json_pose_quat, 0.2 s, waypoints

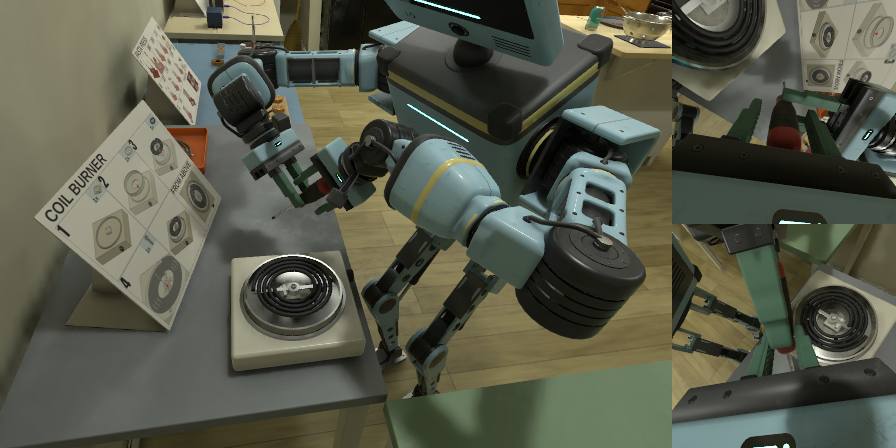R 433 -49 206, -29 65 -70, 91 42 1, 27. L 425 -29 222, 26 -61 -75, 31 -68 66, 58. Base. Camera 762 506 681, -46 -61 -64, -84 54 8
{"right": {"position": [0.433, -0.049, 0.206], "rotation": [0.322, -0.495, -0.779, -0.210], "gripper": 0.027}, "left": {"position": [0.425, -0.029, 0.222], "rotation": [0.348, 0.914, 0.195, 0.070], "gripper": 0.058}, "base": [0.000, 0.000, 0.000]}

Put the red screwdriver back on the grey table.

{"right": {"gripper": 0.001}, "left": {"position": [0.418, -0.014, 0.241], "rotation": [0.348, 0.914, 0.194, 0.071]}}
